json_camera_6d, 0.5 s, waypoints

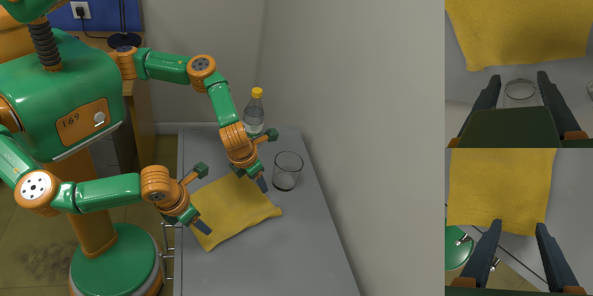R -53 176 781, 30 49 82, 61 56 -56, 45. L 94 90 883, 30 51 81, -55 -60 58, 48. Camera 738, 5 -72 -69
{"right": {"position": [-0.053, 0.176, 0.781], "rotation": [0.735, -0.665, 0.131, 0.609, 0.564, -0.558], "gripper": 0.045}, "left": {"position": [0.094, 0.090, 0.883], "rotation": [-0.781, 0.617, -0.095, -0.547, -0.603, 0.581], "gripper": 0.048}}

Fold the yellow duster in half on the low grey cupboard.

{"right": {"position": [-0.054, 0.177, 0.782], "rotation": [0.710, -0.688, 0.153, 0.646, 0.548, -0.532], "gripper": 0.045}, "left": {"position": [0.103, 0.093, 0.885], "rotation": [-0.715, 0.684, -0.145, -0.641, -0.558, 0.527], "gripper": 0.048}}
